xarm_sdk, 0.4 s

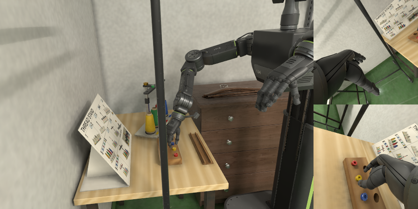R 550 -3 62, 0 0 -100, 80 60 0, 16, tips 12 20 105, 12 59 106, 5 36 62, -8 34 56, -18 33 49. L 370 422 397, 0 0 -100, -100 0 0, 81, tips 13 10 103, 18 -89 104, 3 -90 105, -11 -90 102, -24 -88 86. Base. Camera 725 894 605, -11 -93 -35, -99 14 -6
right.set_servo_cartesian([550.3, -3.0, 62.2, -180.0, -0.2, 127.0])
right.set_gripper_position(165)
right.move_thumb(12.4, 19.6, 104.8)
right.move_index(12.5, 59.3, 105.6)
right.move_middle(5.3, 36.4, 62.4)
right.move_ring(-8.0, 33.9, 55.7)
right.move_little(-18.3, 32.5, 49.5)
left.set_servo_cartesian([369.7, 422.4, 396.9, 179.9, -0.1, -90.0])
left.set_gripper_position(850)
left.move_thumb(12.6, 10.3, 103.3)
left.move_index(17.7, -89.0, 104.3)
left.move_middle(3.3, -89.5, 105.3)
left.move_ring(-10.6, -90.1, 102.1)
left.move_little(-23.7, -87.9, 85.8)
base.move(0.0, 0.0, 0.0)

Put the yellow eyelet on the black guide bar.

right.set_servo_cartesian([550.5, -2.9, 55.8, -180.1, -0.1, 126.9])
right.set_gripper_position(166)
right.move_thumb(13.2, 19.7, 104.9)
right.move_index(12.3, 58.9, 105.5)
right.move_middle(5.1, 36.6, 62.8)
right.move_ring(-8.0, 33.9, 55.8)
right.move_little(-18.3, 32.9, 48.7)
left.set_servo_cartesian([369.8, 422.5, 396.7, 179.8, -0.1, -90.0])
base.move(-0.1, 0.1, 0.0)
